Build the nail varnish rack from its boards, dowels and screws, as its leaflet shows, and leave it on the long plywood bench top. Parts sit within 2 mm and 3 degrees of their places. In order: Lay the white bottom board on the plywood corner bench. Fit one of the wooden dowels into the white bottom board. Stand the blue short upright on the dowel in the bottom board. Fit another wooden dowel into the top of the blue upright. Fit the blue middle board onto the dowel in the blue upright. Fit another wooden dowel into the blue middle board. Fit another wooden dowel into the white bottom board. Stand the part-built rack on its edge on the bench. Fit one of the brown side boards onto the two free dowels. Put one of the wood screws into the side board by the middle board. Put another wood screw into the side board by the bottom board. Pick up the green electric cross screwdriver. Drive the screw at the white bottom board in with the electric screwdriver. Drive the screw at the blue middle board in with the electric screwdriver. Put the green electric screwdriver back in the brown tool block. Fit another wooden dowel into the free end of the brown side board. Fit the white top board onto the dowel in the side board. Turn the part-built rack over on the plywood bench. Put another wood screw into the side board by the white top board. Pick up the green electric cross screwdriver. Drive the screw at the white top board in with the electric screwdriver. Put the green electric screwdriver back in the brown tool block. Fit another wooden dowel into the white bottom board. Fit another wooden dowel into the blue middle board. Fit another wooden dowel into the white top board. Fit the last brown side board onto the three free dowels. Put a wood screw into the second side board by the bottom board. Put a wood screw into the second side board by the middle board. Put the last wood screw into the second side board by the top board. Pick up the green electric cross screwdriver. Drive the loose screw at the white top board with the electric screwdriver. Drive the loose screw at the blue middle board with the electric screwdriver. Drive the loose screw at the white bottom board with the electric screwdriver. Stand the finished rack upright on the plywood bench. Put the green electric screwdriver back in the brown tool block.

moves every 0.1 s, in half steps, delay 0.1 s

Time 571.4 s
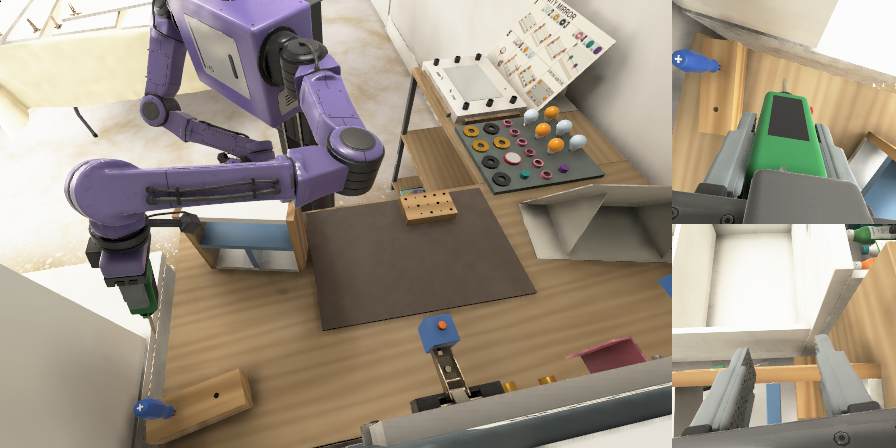C556 R412675382443504418489599512050e366655456 L417630299475595479471513595046e507596340

L534502445507498490500
L543502430511496488500
L555500409515496484500
L565498393518494479500
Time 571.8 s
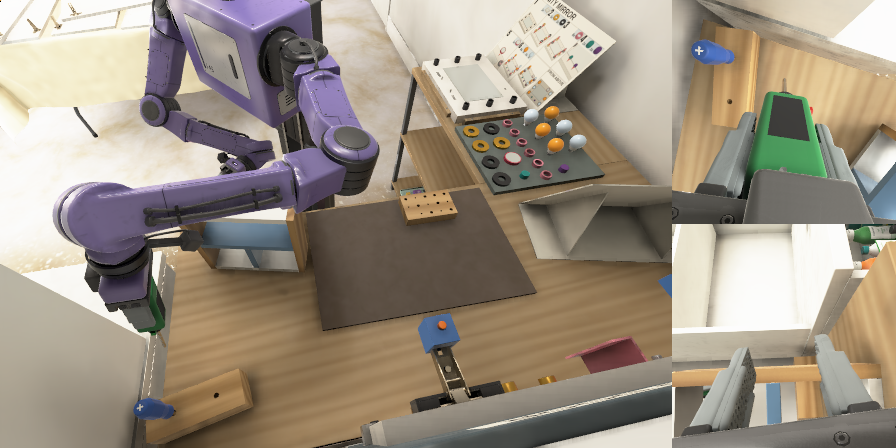C556 R412674382443504418489599512050e366655456 L423631289481597484470509595046e505595340

L565504389519494474500
L565510393519492474500
L553526415516494479500
L540542440512494484500
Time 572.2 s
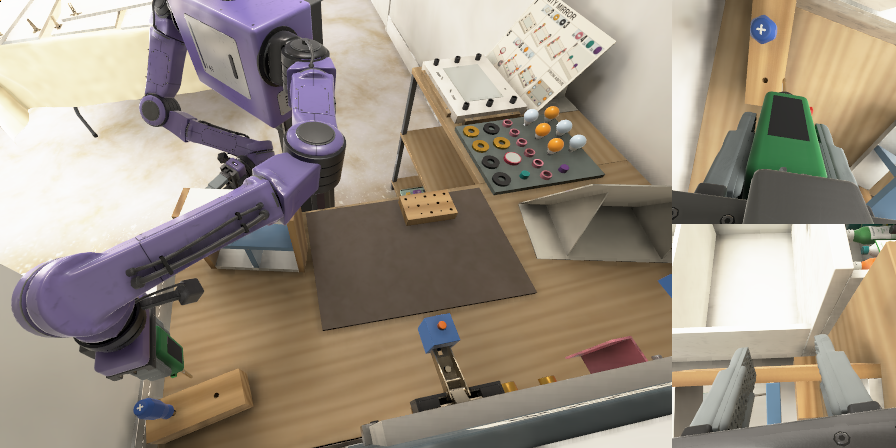C556 R412675382443504418489599512050e366655456 L434632271494600496468502595046e492591337

L522554467
L511554486
L502540497
hold
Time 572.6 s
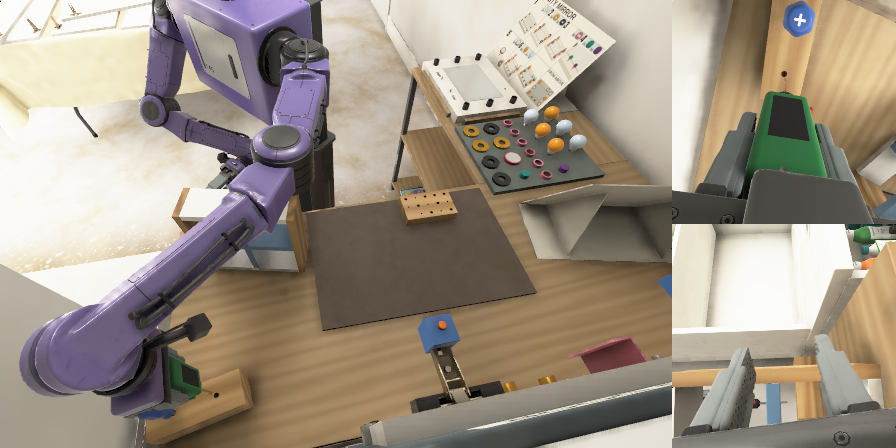C556 R412675382443504418489599512050e366655456 L438641265500600500466500594046e481592337

hold
hold
hold
hold
L499510502
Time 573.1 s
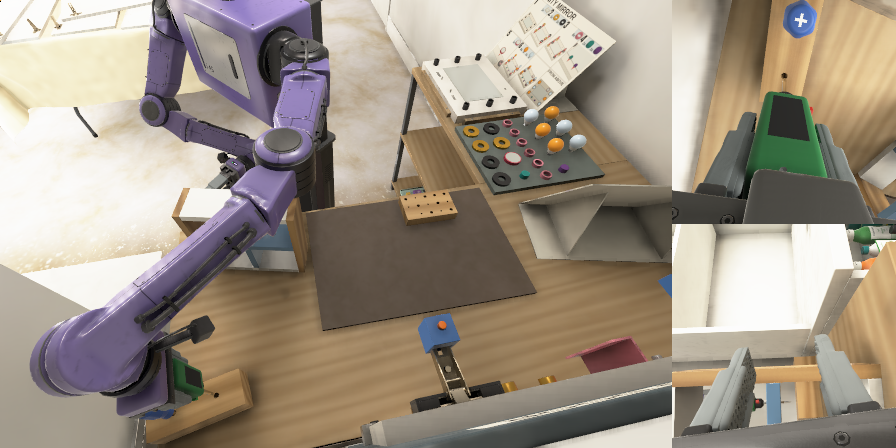C556 R412674382443504418489599512050e366655456 L438643265500600500466500594046e481594337

L499522502
L499532502
L502534501498502499500
L502534501
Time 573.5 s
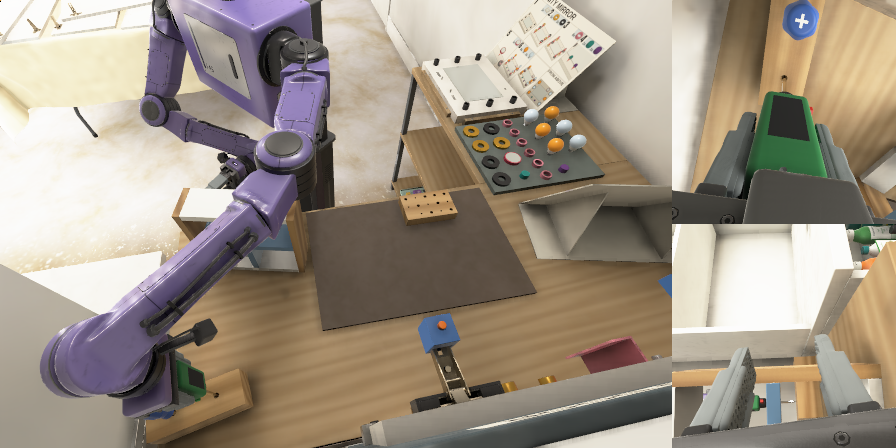C556 R412674382443504418489599512050e366655456 L438647265500600500466500594046e481595337

L500538503
L499546502500500500500
L499556502
L500558500
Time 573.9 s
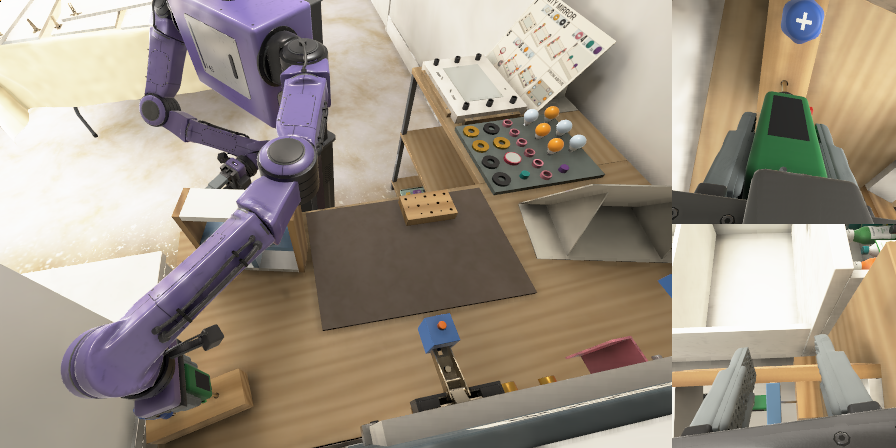C556 R412674382443504418489599512050e366655456 L438654265500600500467500594046e482598337

L500554500
L499534502
L500516503
hold
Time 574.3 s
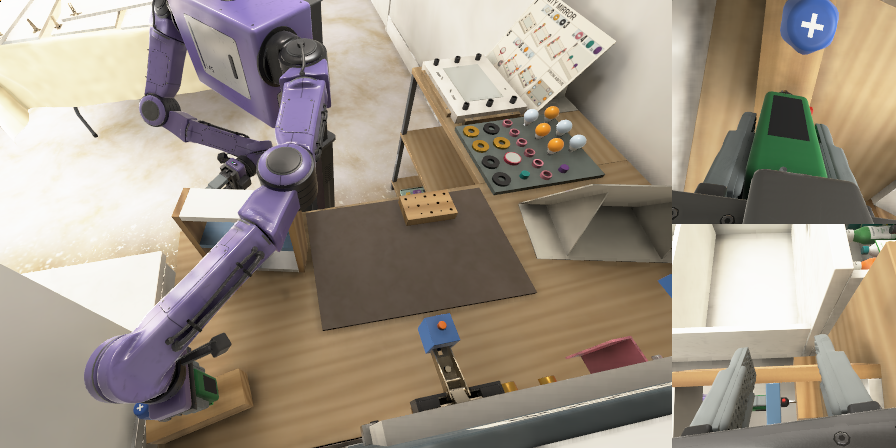C556 R412675382443504418489599512050e366655456 L438663265500600500466500594046e481602337

hold
hold
hold
L500502500501500498520
